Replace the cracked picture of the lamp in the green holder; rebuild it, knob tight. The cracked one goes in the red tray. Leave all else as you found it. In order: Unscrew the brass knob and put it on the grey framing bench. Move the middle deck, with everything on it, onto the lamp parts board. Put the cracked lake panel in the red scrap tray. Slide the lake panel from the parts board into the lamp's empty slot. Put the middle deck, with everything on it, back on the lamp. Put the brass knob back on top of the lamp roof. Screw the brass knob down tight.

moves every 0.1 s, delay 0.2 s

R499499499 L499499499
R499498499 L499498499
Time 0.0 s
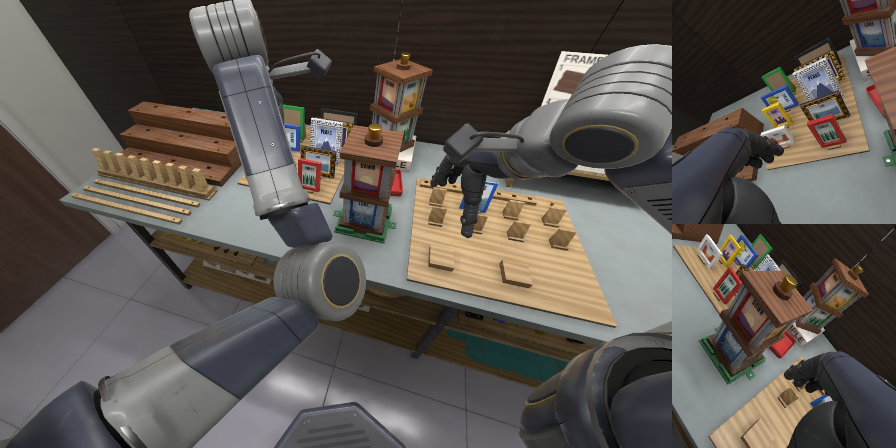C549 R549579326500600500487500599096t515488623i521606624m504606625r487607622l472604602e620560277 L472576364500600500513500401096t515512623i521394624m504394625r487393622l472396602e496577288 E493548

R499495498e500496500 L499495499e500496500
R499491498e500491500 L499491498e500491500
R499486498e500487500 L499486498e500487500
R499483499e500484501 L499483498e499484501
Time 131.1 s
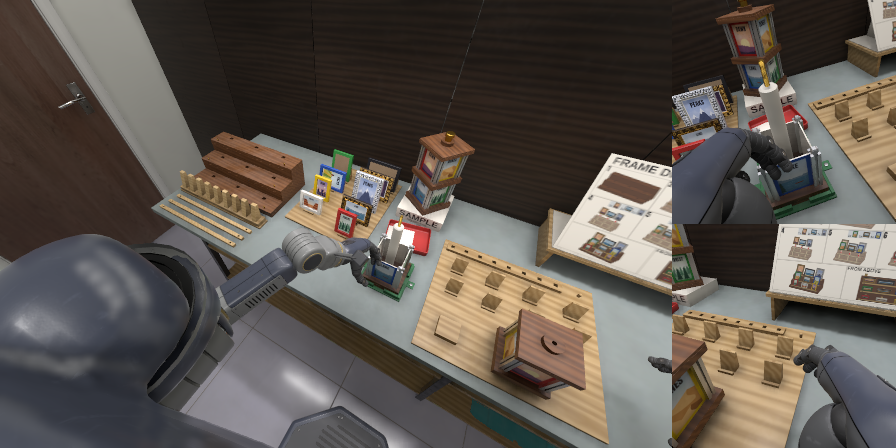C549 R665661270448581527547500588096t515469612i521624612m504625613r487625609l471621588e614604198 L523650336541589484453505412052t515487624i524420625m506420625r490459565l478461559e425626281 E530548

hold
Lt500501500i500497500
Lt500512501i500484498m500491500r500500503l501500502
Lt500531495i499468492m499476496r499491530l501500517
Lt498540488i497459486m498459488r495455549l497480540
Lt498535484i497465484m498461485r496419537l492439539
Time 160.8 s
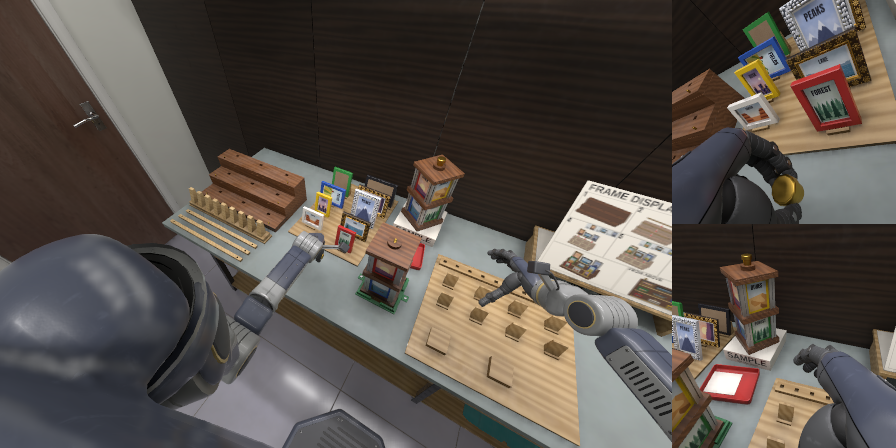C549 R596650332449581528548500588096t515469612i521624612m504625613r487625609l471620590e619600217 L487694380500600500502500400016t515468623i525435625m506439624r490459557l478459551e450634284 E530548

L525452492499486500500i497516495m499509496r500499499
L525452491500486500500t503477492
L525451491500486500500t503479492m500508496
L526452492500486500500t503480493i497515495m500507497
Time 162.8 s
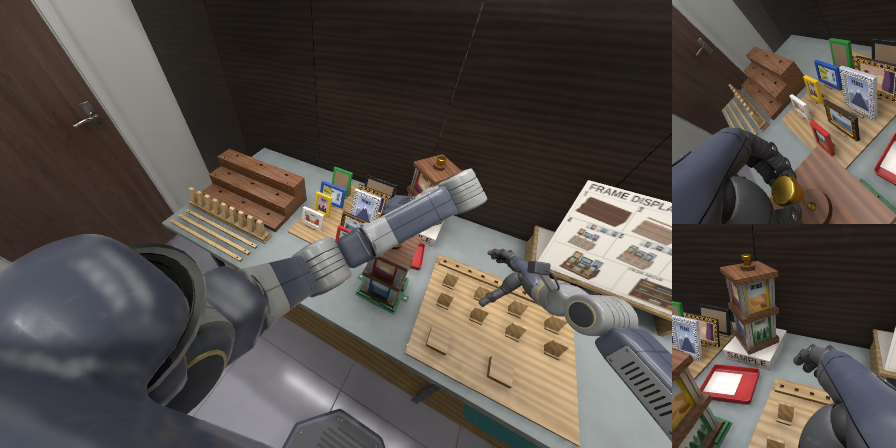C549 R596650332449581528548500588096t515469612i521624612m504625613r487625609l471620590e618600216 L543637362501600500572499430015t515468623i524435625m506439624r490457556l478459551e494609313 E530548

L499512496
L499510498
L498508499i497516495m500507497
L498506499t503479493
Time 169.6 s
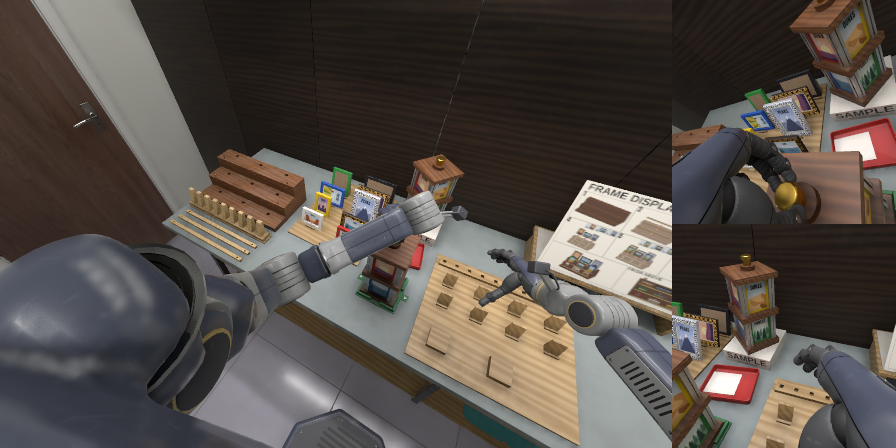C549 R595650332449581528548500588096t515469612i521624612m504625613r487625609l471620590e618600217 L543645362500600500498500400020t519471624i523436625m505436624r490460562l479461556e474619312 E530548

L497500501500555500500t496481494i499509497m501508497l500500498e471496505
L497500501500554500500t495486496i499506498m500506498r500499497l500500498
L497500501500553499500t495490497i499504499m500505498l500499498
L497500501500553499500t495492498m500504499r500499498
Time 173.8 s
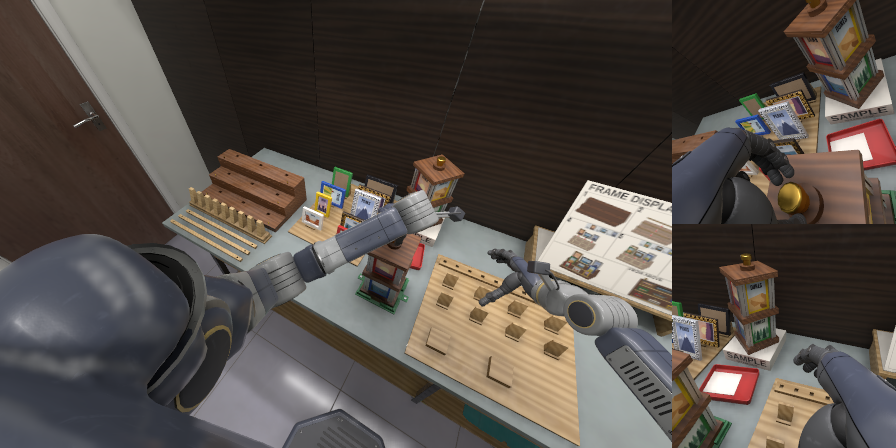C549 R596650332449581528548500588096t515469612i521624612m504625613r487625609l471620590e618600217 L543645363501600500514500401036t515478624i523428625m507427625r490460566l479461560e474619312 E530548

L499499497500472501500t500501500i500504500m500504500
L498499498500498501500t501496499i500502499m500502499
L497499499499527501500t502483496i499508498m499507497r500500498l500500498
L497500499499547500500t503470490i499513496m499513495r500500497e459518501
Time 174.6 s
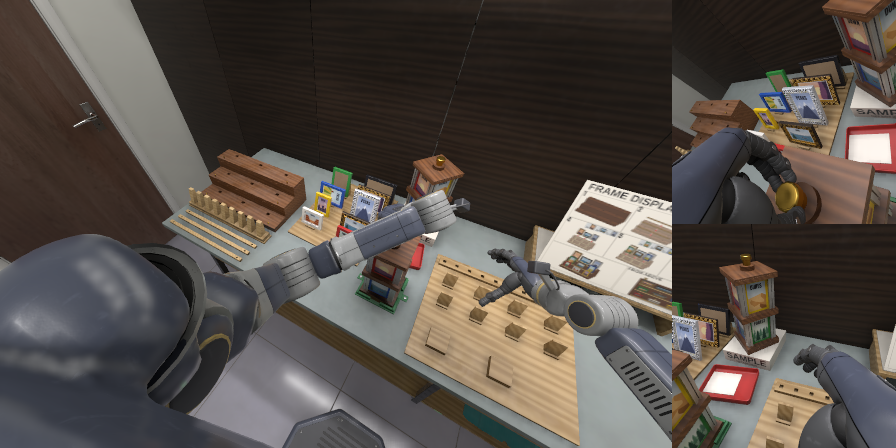C549 R595650332449581528548500588096t515469612i521624612m504625613r487625609l471620590e618600217 L543645362500600500521500402021t517472623i524436624m506436624r490460563l479461557e476617313 E530548

L498500500500555500500t498475491i498512496m500511495r500500497l500500498
L498500500500555500500t497481494i499509498m500509497l500500498e473492508
L497500500500554499500t497485496i499507499m500507498r500499497l500499498
L497500500500553499500t497489497i500505499m500505498l500499498
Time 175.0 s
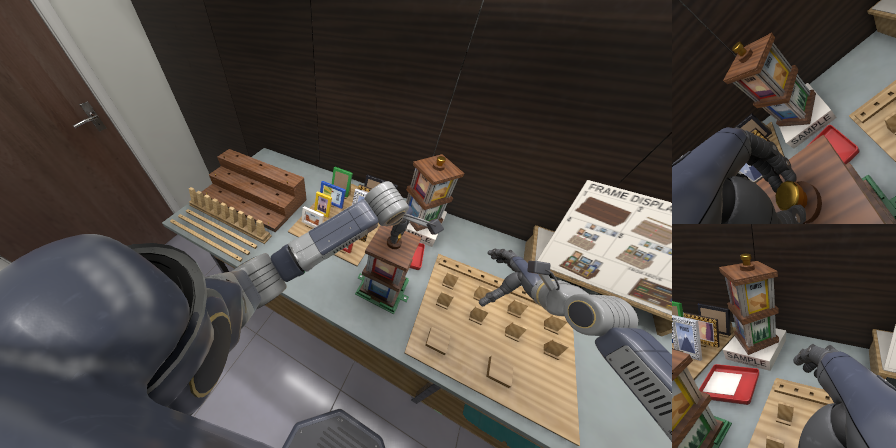C549 R596650332449581528548500588096t515469612i521624612m504625613r487625609l471620590e618600217 L543645362499600500442500419020t518471624i523436624m506436624r490460560l479460555e460620312 E530548

L497501501499552500500t496492498i499504499m500505498r500499498l500499498
L498501501499552500500t496496499i499503499m501503499
L498501501500554500500t497494499i499504499m500505499r499499499l500499499
L497501501500554500500t498489497i499506498m500507498
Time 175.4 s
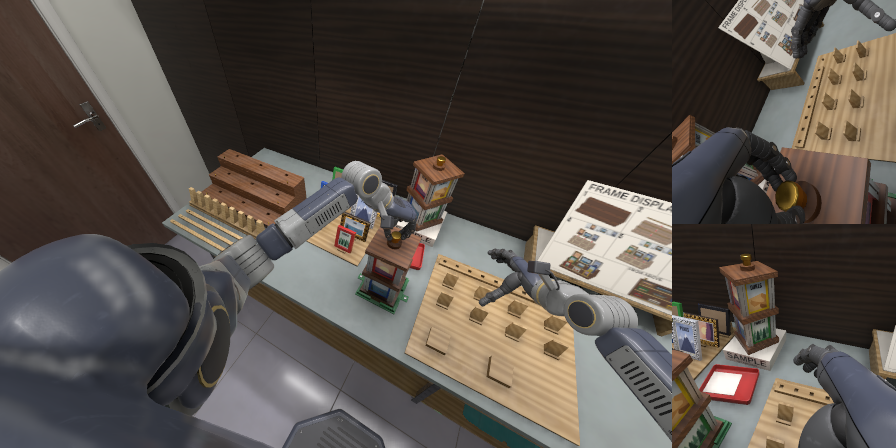C549 R596650332449581528548500588096t515469612i521624612m504625613r487625609l471620590e618600217 L543645362499600500401499486022t517471624i524435625m506435625r490459558l479459552e455613319 E530548

L498501501499550500500t499486496i499508498m500508497r499499499
L498500501499545500500m500509497r500498499
L498500500499534500500t499493498i499504499m500505498r500499500
L498500499500517500500t499500500i500501500m500501500r500501500
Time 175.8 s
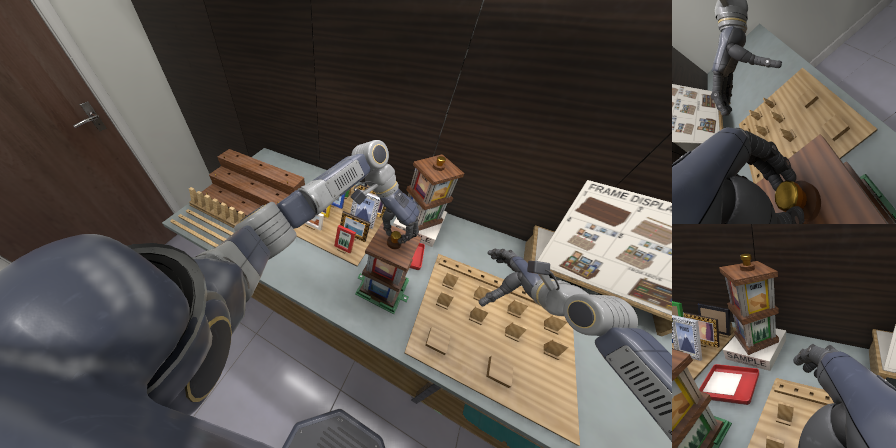C549 R596650332449581528548500588096t515469612i521624612m504625613r487625609l471620590e618600217 L543645363500600501420499560022t516471624i524435625m506434625r490458557l478459551e469599329 E530548

L498500499500505500500t500502500i500498500m500498500
Lt500503500i500497500m500497500r500501500
Lt500504500i500496500m500496500
Lt500505500i500495500m500496500r500500502l500501501
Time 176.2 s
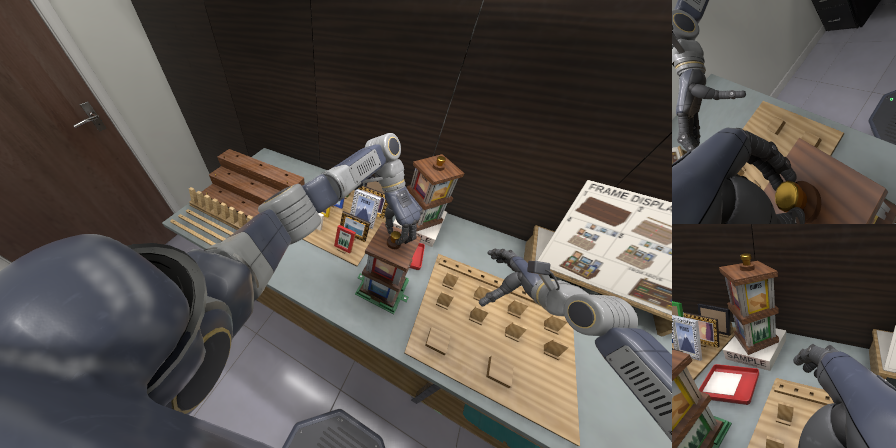C549 R595650332449581528548500588096t515469612i521624612m504625613r487625609l471620590e618600217 L543645363500600500443500582024t516473624i524434625m506434625r490459556l478458551e479591331 E530548

Lm500496500l501502503
Li500498500r500501506l501503504
L498499498500492500500t499501500m500499500r500501504l501501505
L498499499500476500500e470518497
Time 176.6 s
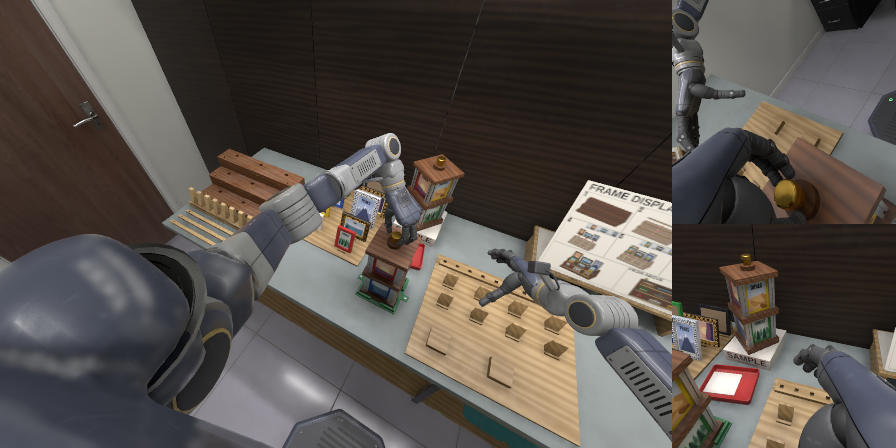C549 R595650332449581528548500588096t515469612i521624612m504625613r487625609l471620590e618600216 L543645362500600500443500582034t516477624i524428625m506429625r490459558l478459552e480591330 E530548

L498500499500463500500r500500502l500500503
L498500498500454500500r500500502
L498499498500448499500r500500502l500500502
L499498498500448499500r500500502
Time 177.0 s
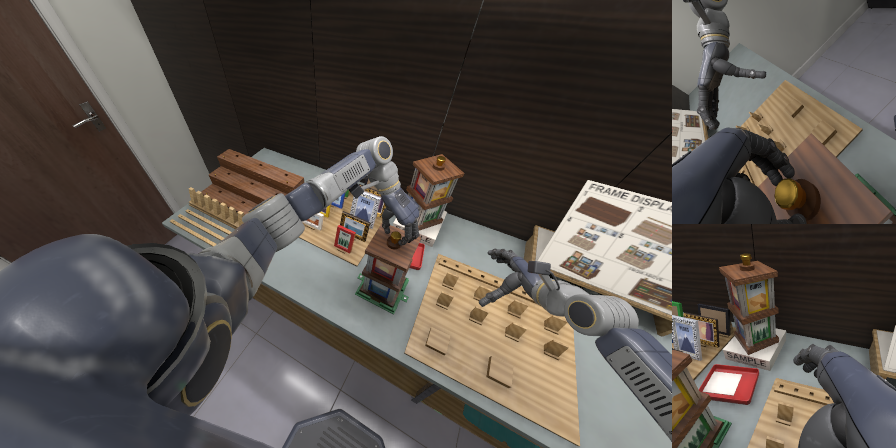C549 R595650332449581528548500588096t515469612i521624612m504625613r487625609l471620590e618600216 L543645363499600500420499560036t515478624i524428625m506427625r490460562l479461557e468599329 E530548

L500498498500450499500r500500502e479522480
L501499499500450500500r500500502
L501499499500450500500
L500499499500450500500
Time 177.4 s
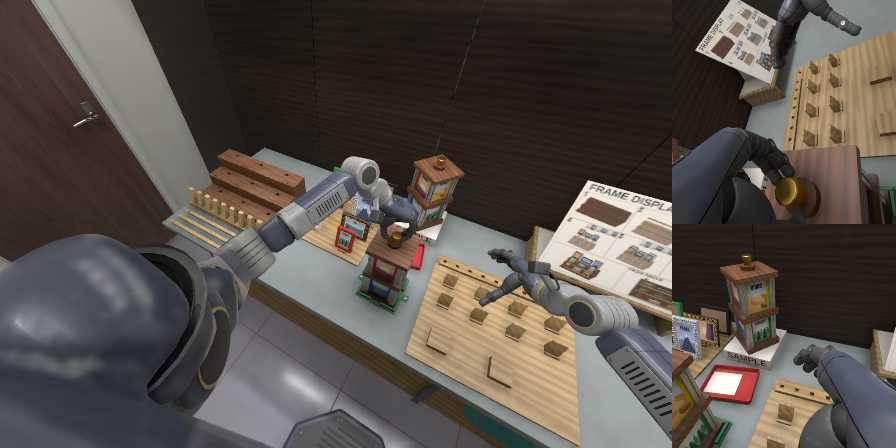C549 R596650332449581528548500588096t515469612i521624612m504625613r487625609l471620590e619600216 L543645363500600500401500486036t515478624i524428625m506427625r490460565l478461559e455612319 E530548

L500500498500449500500
L500500498500448501500
L499500499500446501500e535498503
L499500500500445501500
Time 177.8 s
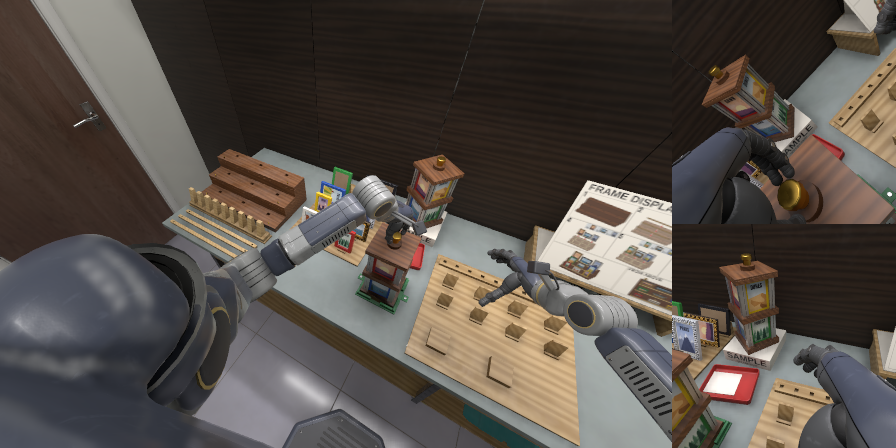C549 R596650332449581528548500588096t515469612i521624612m504625613r487625609l471620590e618600217 L543645363501600500438500421036t515478624i524428625m506427625r490460566l478461559e458619312 E530548

L499499500500445501500
L499500499500445501500t500496500i500504500m500504500
L499500498500445501500e552477504
L499499497499454502500t500501500i500504500m500504500
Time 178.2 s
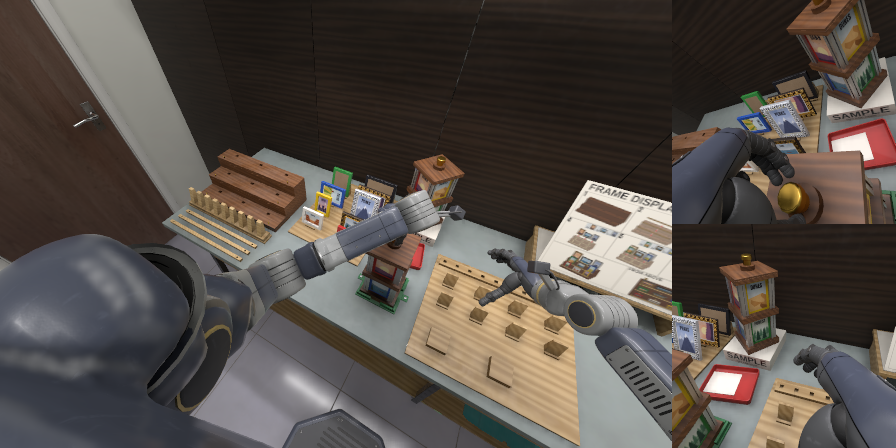C549 R596650332449581528548500588096t515469612i521624612m504625613r487625609l471620590e618600217 L543645363501600500516500401036t515478624i524428625m506427625r490460566l478461559e474617313 E530548

L499499498499475501500i500504500m500504500
L499500498499501501500t501497500i499500500m500501500
L497500499500529501500t502485497i499505499m500504498r500500498l500500499
L497499499500548500500t500499500i500501500m500501500r500499500l501500500e457518501
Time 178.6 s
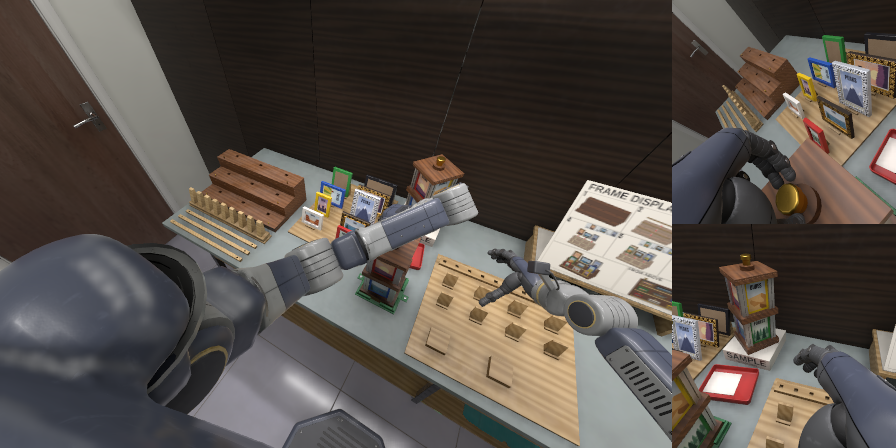C549 R595650332449581528548500588096t515469612i521624612m504625613r487625609l471620590e618600217 L543645363501600501571500430031t514478624i524433625m506432625r490460566l478461559e490610314 E530548

L497499499499554500500t500497500r500500501
L497500499500555500500t500484496i499506498m500507498r500500499l500500499
L498500499500555500500t502469489i498513495m499513494r500500497l500500497e456511496
L499500500500555500500t503466486i498517494m499515493
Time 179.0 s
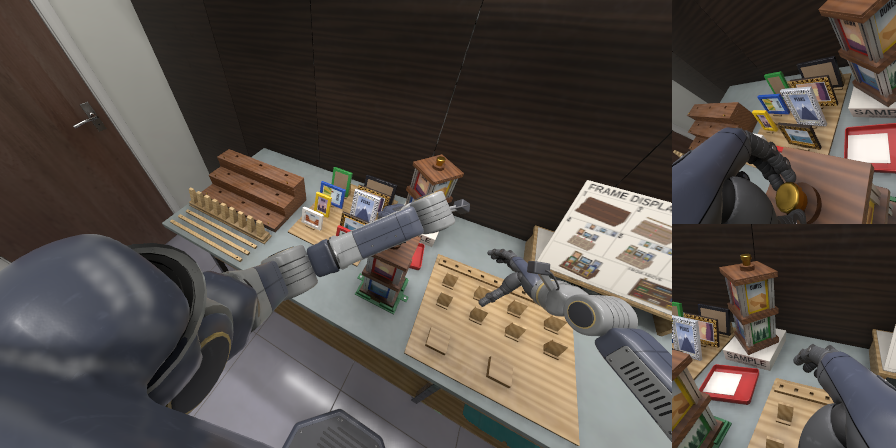C549 R595650332449581528548500588096t515469612i521624612m504625613r487625609l471620590e618600217 L543645363500600500519500402026t516475624i524434625m506434625r490459566l479461559e475617314 E530548

L499500500500555500500t502469487i498518494m499514494r500500497
L499500500500554499500t502471489m500513495r500500497l501499498e473491508
L499500500500552499500t501474490i498516495m500512496l501499498
L498500500499551500500t501478492i498513496m500510496r500500497l501499498
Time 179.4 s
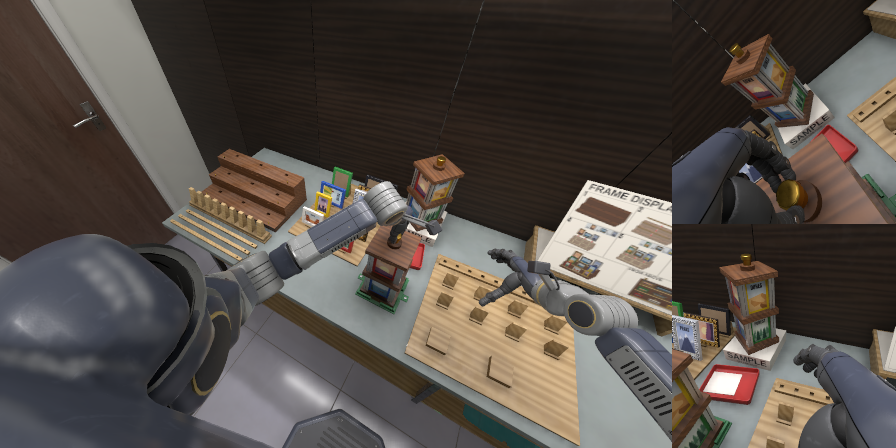C549 R596650332449581528548500588096t515469612i521624612m504625613r487625609l471620590e618600217 L543645362499600500440499420020t517471623i524434625m505436624r490460563l479461556e459619313 E530548

L498500499499551500500t500482494i499510497m500508497l500500498
L498500499499552500500t499488496i499508498m501505498r500499497l500500498
L498500499499554500500t499490498i499507499m501504499l500500498
L498500499499554499500t499491498r500499498l500499498
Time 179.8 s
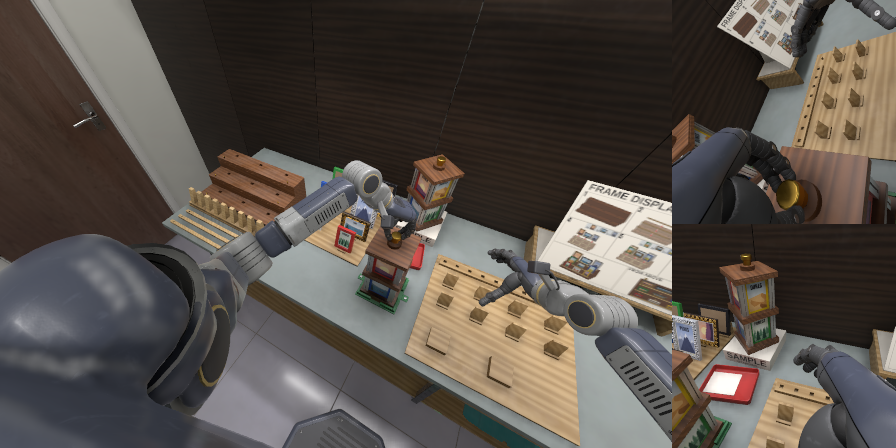C549 R596650332449581528548500588096t515469612i521624612m504625613r487625609l471620590e618600216 L543645362499600501401499486021t516471624i523434625m505436624r490460560l479460554e454612320 E530548

L498500499499550499500t500489497i499509498m500506498
L498500499499545500500r499499499
L498500499500534500500t500490497l500499499
L497499499500517500500t500489497
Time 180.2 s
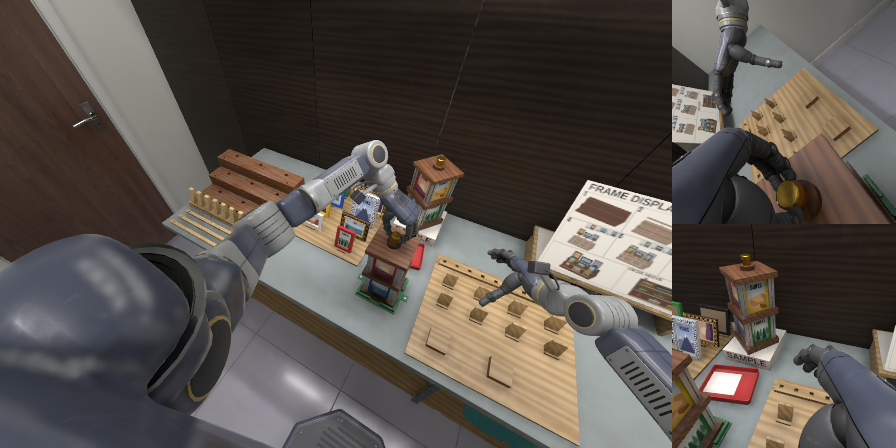C549 R595650332449581528548500588096t515469612i521624612m504625613r487625609l471620590e618600216 L543645363500600501420500560022t515471624i524434625m506435625r490459557l479459552e468599329 E530548

Lr500499499
Lt501485496i498510497m500508498
hold
Lt501492498i499506499m500505499
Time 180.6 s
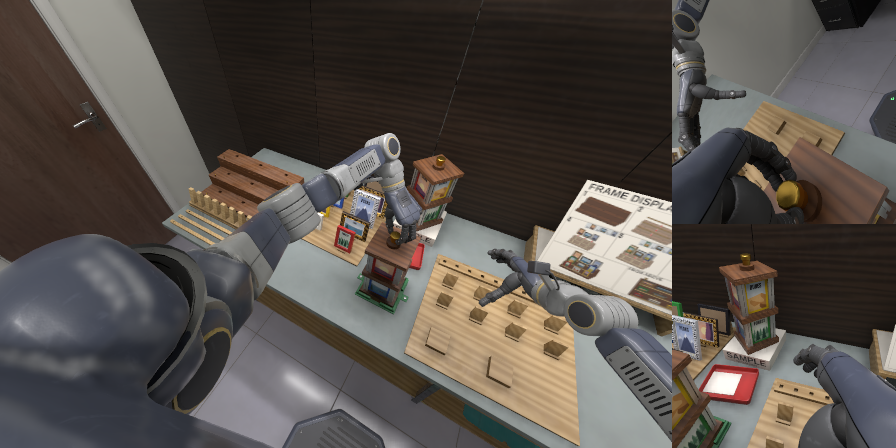C549 R595650332449581528548500588096t515469612i521624612m504625613r487625609l471620590e618600216 L543645363501600500443500582022t515472624i524434625m506435624r490458556l478458551e478591331 E530548

Lt500499500i500501500m500500499
L497500499t500502500i501499500m500499500
Lt500503500i500497500m500497500
Lt500504500i500496500m500496500
Lt500504500i500496500m500496500
hold
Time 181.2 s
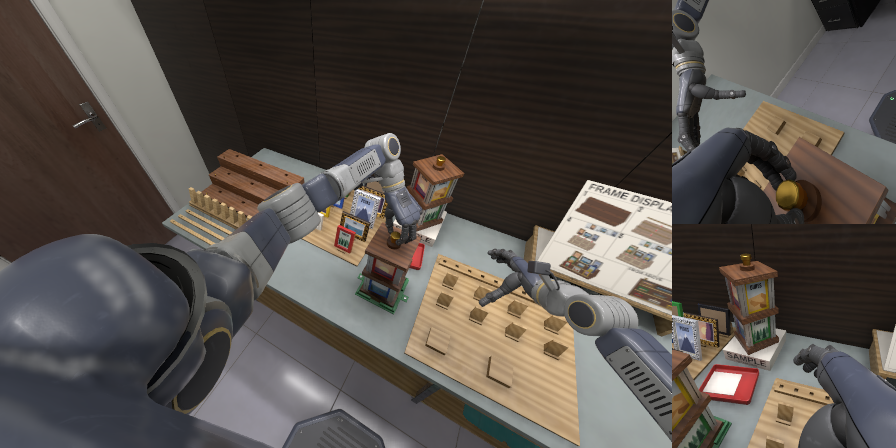C549 R595650332449581528548500588096t515469612i521624612m504625613r487625609l471620590e618600216 L543645363501600500443500582026t515473624i524432626m506433625r490457556l478458551e479591331 E530548

hold
Lm500499499
Lm500500499
L499499498500493500500r500501501l500500501
L499500499500476500500t500501500m500500501r500501502l500501501e472517498
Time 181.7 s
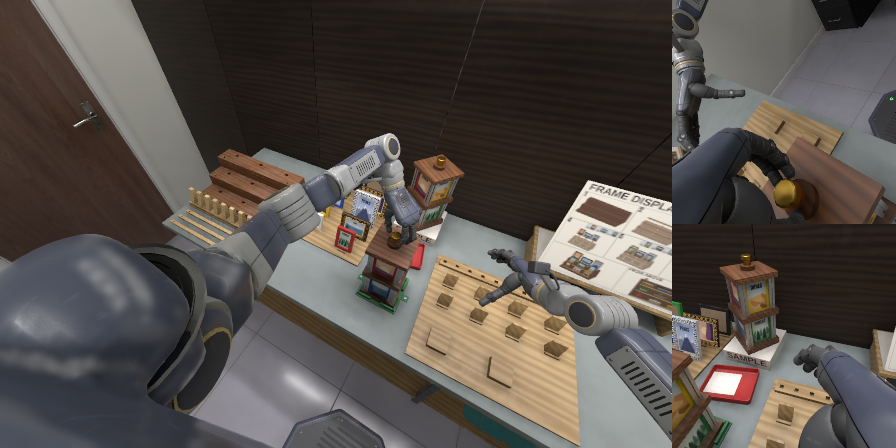C549 R595650332449581528548500588096t515469612i521624612m504625613r487625609l471620590e618600216 L543645363500600500443500582034t515477624i524428626m506429625r490457556l478458551e479591331 E530548

L498500499500462500500m500499501r500502506l501502505
L498499498500454500500r500501505l501503505
L498499498500449500500l501502506
L499498498500448499500r500500502e468528479
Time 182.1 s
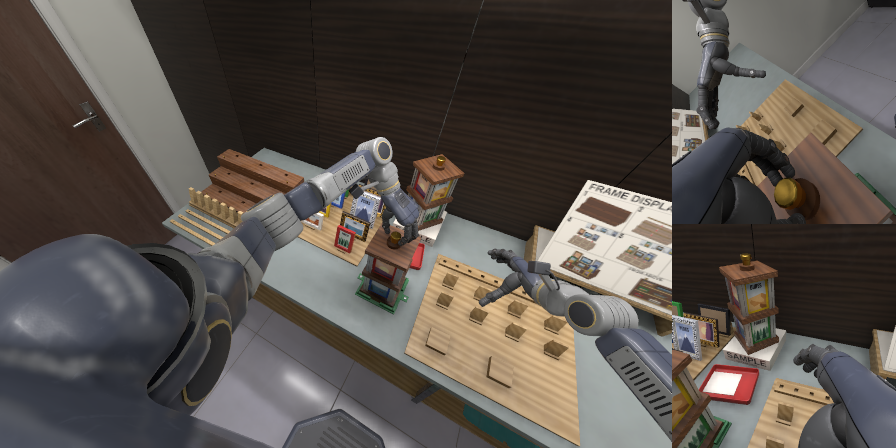C549 R595650332449581528548500588096t515469612i521624612m504625613r487625609l471620590e618600216 L542645363499600500420499559034t515478624i524428626m506429625r490459558l478459552e467598329 E530548

L501498498500449499500r500500502l500500503
L501499498500450499500r500500502
L501499499500450500500r500500502
L500499499500450500500r500500502
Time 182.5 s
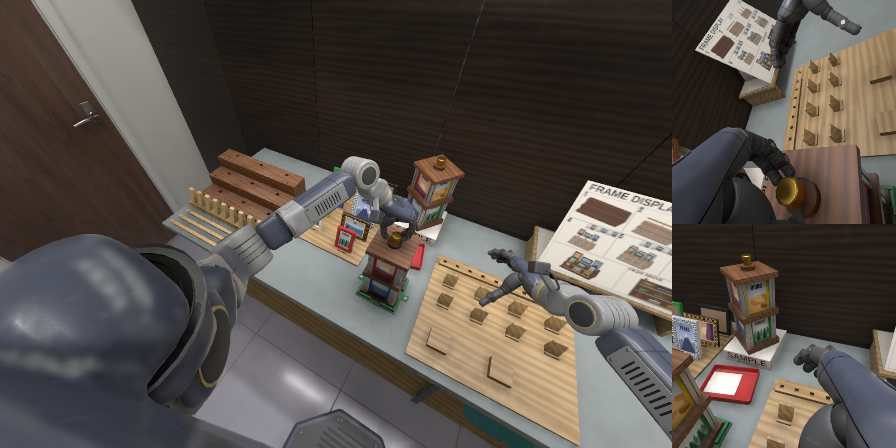C549 R596650332449581528548500588096t515469612i521624612m504625613r487625609l471620590e619600216 L543645363499600500401499486035t514478624i524428626m506428625r490459563l479461558e454611320 E530548

L500500498500449500500
L499500499500448501500e527504497
L499500499500447501500r500500501
L500500499500445501500
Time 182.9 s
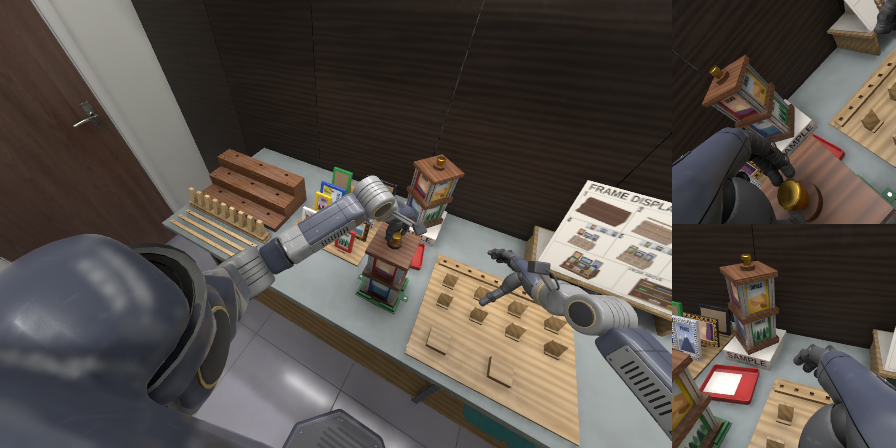C549 R596650332449581528548500588096t515469612i521624612m504625613r487625609l471620590e618600217 L543645362501600500439500421035t514478624i524428626m506428625r490459565l478461559e457619313 E530548

L500500499500445501500e548487507
L499500499500445501500t501496501i499506500m500504501
L499499499500445501500
L499499498499454502500t501501500i500506500m500505500
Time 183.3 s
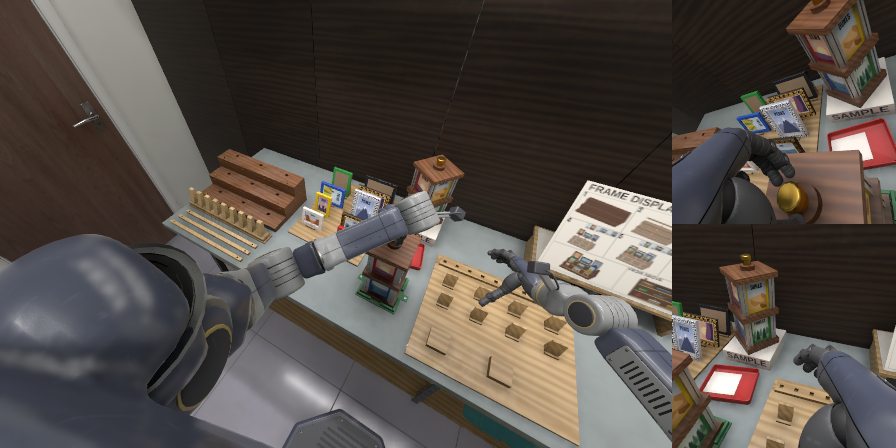C549 R596650332449581528548500588096t515469612i521624612m504625613r487625609l471620590e618600217 L543645363501600500516500401035t514478624i524428626m506428625r490459566l478461559e473617315 E530548

L499499497499475501500t501496499i500501499m500502499
L498500498500501501500t501487497i500505499m500505498r500500498l501500499
L497500499500529501500t502474493i498511497m499511496r500500497l501500497e474510504
L497500500499547500500t503465486i498517494m499516493
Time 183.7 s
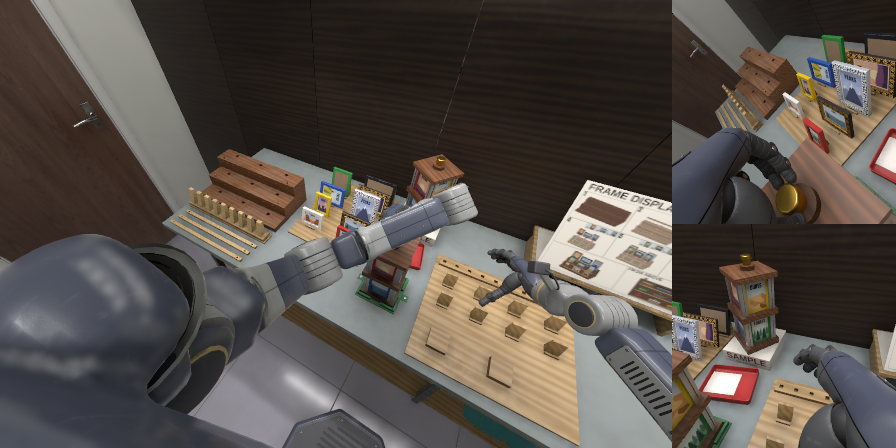C549 R595650332449581528548500588096t515469612i521624612m504625613r487625609l471620590e618600217 L543645363501600500571500430028t515477624i524434625m506433625r490459566l478461559e490610315 E530548

L496500499499554500500r500500497
L496500499500555500500t502469488i498515495m500513495r500500497l501500498e452514497
L497500500500555500500t501474490i498512496m500511495l501499498e454508497
L497500500500555500500t499478493i498511497m500509497r500500497l500499498
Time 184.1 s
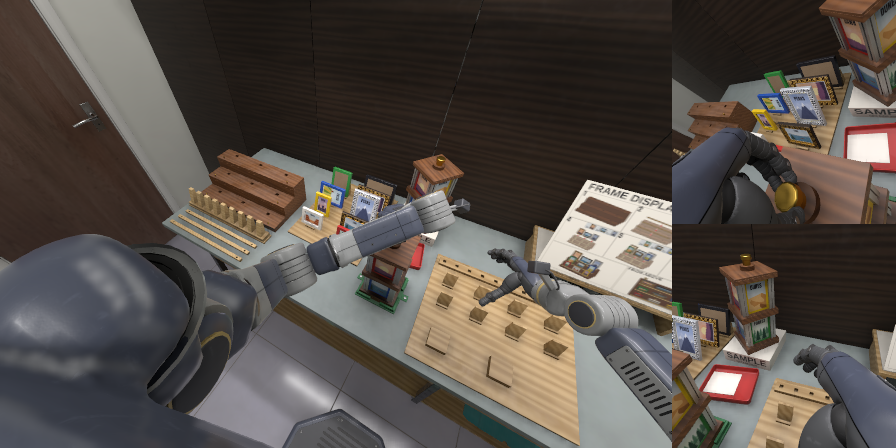C549 R595650332449581528548500588096t515469612i521624612m504625613r487625609l471620590e618600217 L543645363500600500519500402020t517471624i524437625m506436624r490460563l479461556e475616315 E530548

L497500500500554500500t498484495i499508498m500507498l500500498
L497500500500553500500t497490498i499505499m500504499r500499497l500500498e473492508
L497500501500551499500t497493498i499504499m500503499l500499498
L497500501500550499500t497496499i499503499m500502499
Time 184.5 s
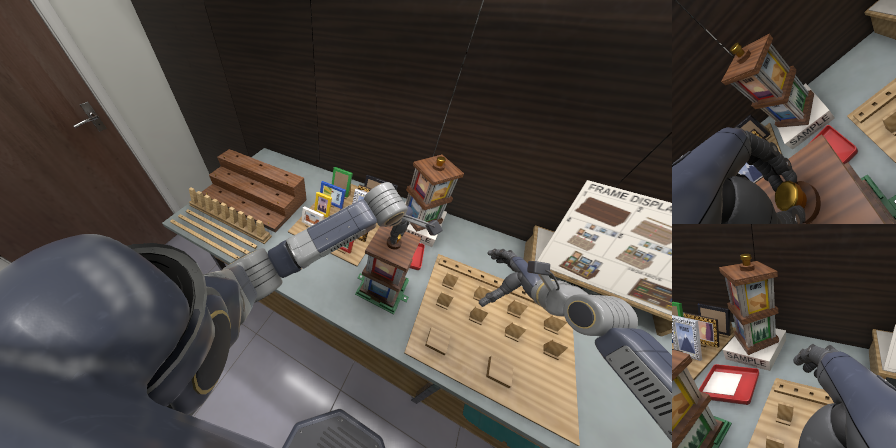C549 R596650332449581528548500588096t515469612i521624612m504625613r487625609l471620590e618600217 L543645362500600500441499420021t517471624i524436625m506435625r490460560l479460554e458618314 E530548

L497500501500550500500t498497499i499502499r499499499
L497500501500550500500t498495499i499504499m500504499r499499500l500500501
L497500501499552500500t498490497i499507498m500506498
L498500501499554500500t499484495i499510497m500509497r500499500l500499500
